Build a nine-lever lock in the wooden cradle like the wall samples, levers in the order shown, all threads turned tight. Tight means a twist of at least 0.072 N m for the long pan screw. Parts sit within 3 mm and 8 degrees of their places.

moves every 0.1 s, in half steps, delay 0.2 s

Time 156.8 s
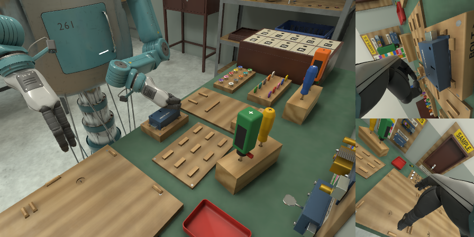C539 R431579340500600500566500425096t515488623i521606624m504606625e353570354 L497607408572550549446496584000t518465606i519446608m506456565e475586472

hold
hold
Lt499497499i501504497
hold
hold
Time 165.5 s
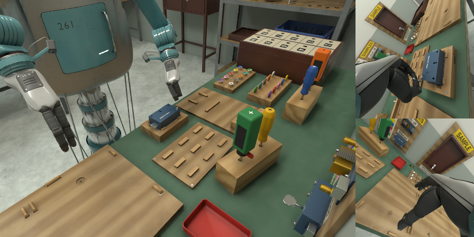C539 R431579340500600500566500425096t515488623i521606624m504606625e353570354 L494608413524597491489512599000t518463606i520448607m507456565e483579511

L492520501m500500502
hold
L500502500
hold
hold
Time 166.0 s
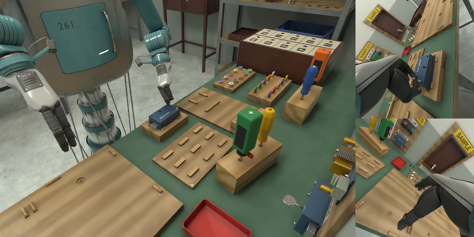C539 R431579340500600500566500425096t515488623i521606624m504606625e353570354 L489611413523597490489513599000t517463606i519448607m507456567e477581513

L502506502499500504500
L505512503499498508500
L505514503
L502510500
L500506498
hold
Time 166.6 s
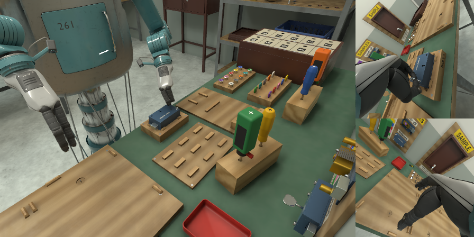C539 R431579340500600500566500425096t515488623i521606624m504606625e353570354 L489614414520598490487513598000t517463606i519448607m507456567e477580514

L500500500
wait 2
L500504500
L500508500t500499500m500500501
Li500501500m500500501
Lt500501500i500499500m500500499
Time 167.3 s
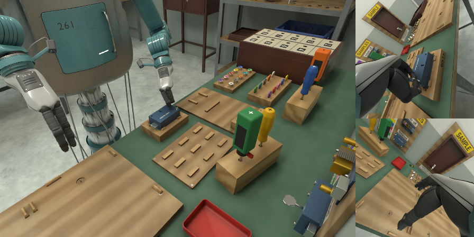C539 R431579340500600500566500425096t515488623i521606624m504606625e353570354 L489615414520597490487513598000t517463606i519448607m507456567e477580514

Lt500501500m500500499
Lt500502500i500498500
Lt500503500i500497500
Lt500505500i499493500m500500501
Lt500503500m500500504
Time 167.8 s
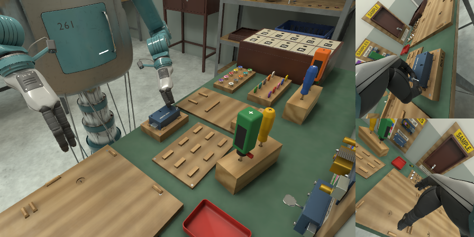C539 R431579340500600500566500425096t515488623i521606624m504606625e353570354 L489615414520597490487513598000t517465607i519446608m507456567e477580514

Lt500501500m500500506
hold
Lm499500503
hold
Lm500500501
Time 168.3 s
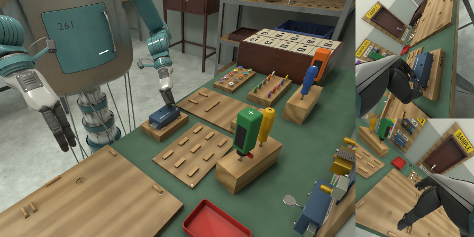C539 R431579340500600500566500425096t515488623i521606624m504606625e353570354 L489615414520597490487513598005t517468606i518439608m506456573e477580514

Lm500500501
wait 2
L500484500
L504464499
L525450494
L551450489502500500500
L576458483504500497500
L594472481506500497500
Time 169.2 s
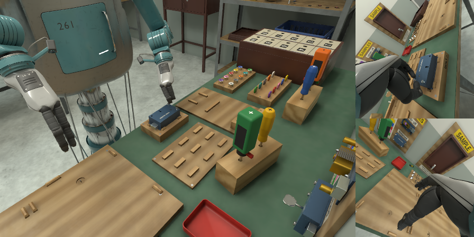C539 R431579340500600500566500425096t515488623i521606624m504606625e353570354 L491609413520597490487513598005t517468606i518439608m506456574e480580513

L602482480506500497500
L604488479506500497500
L604494479506500497500
L604496477506500497500
L604502479506500497500
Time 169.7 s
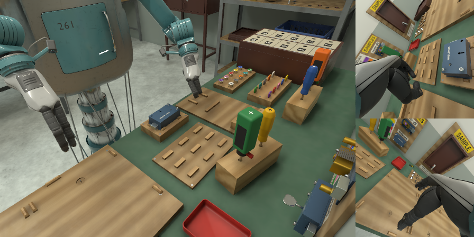C539 R431579340500600500566500425096t515488623i521606624m504606625e353570354 L515602408522597495488508599005t517468606i518439608m506456574e495574504

L604506479506500497500
L604512479504498497500
L600520478504498497500
L594534481506500497500
L584546482
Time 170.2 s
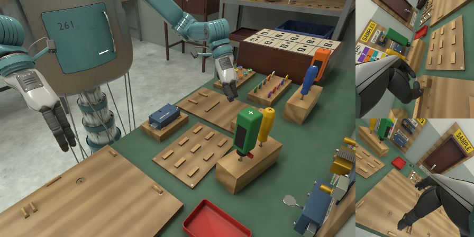C539 R431579340500600500566500425096t515488623i521606624m504606625e353570354 L542603403524597500488503599005t517468606i518439608m506456574e506568493

L561556487503500495500
L535558493
L514548498
L502534500
L498518500
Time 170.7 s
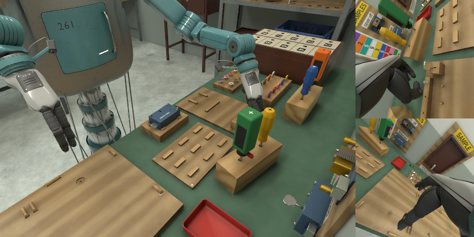C539 R431579340500600500566500425096t515488623i521606624m504606625e353570354 L561614399526597503488500599005t517468606i518439608m506456574e509565481

hold
hold
L500512500
L502524500
L502528500
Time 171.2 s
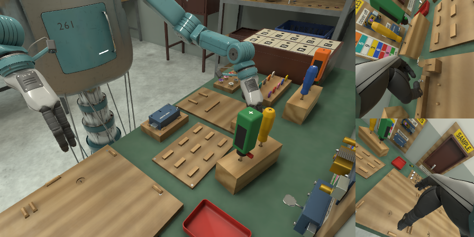C539 R431579340500600500566500425096t515488623i521606624m504606625e353570354 L562619399526596503488500599005t517468606i518439608m506456574e508566480

L500522500
L500514500
hold
Li500499501
Lt501497500i500502501
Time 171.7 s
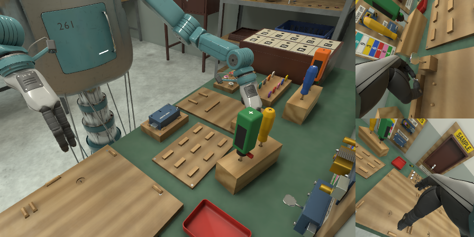C539 R431579340500600500566500425096t515488623i521606624m504606625e353570354 L562624399526596503488500599004t517468606i518440607m506456574e507567478

Lt500495500i500504501
hold
Lt500499500i500505500
Lt500502499i500505500
Li500502500
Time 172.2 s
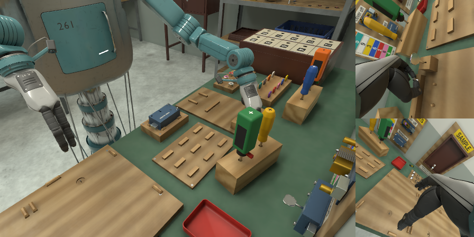C539 R431579340500600500566500425096t515488623i521606624m504606625e353570354 L562624398526596503488501599000t517464607i518443608m506456574e507567478

Lt500499499i500501499
Lt501496499i501502499m500500497
hold
Lm500500497
Lt500498499i500502499m500500497
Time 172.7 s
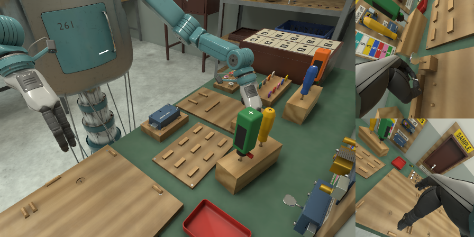C539 R431579340500600500566500425096t515488623i521606624m504606625e353570354 L562624398526596503488501599000t518464606i519446607m506456572e507567478

Lm500500497
Lt500498499m500500497
Li500502500m500500497
L500494500m500500497
L500482500
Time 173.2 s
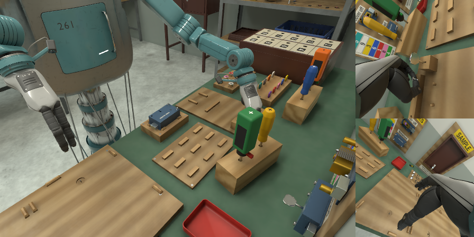C539 R431579340500600500566500425096t515488623i521606624m504606625e353570354 L562624399526596503488500599000t518463605i519447606m506456568e507567478

L500470500t500498499m500499498
L500464500t500499500m500499499
L492452501i500501500m500500501
L480436499498500502500m500501502
L457430498
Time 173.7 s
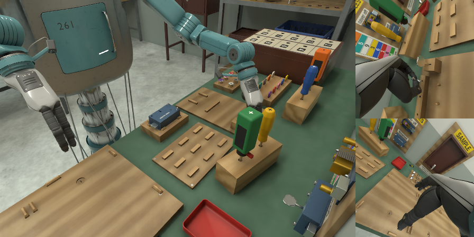C539 R431579340500600500566500425096t515488623i521606624m504606625e353570354 L562618399526596503488500599000t518463606i519447607m506455565e508566480

L431434499496500501500i500502499m500500502
L409446499496500501500e482518533
L399460498496500501500t500498499e476524528
L395474497496500503500t500497499
L391484497496500503500i500503499m500500499
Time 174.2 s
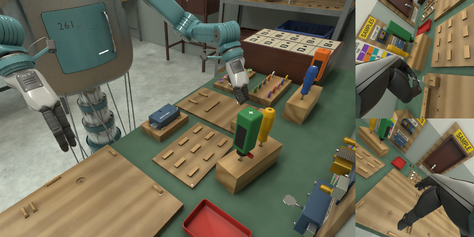C539 R431579340500600500566500425096t515488623i521606624m504606625e353570354 L545602398526597500487503599000t518463606i519447607m506456567e507567487

L391492497494500503500i501503498m500500498
L391496499494500501500
L391500499494502501500t501497499i501503498m500499498
L389502497496502503500
L391506497496500503500i500503499
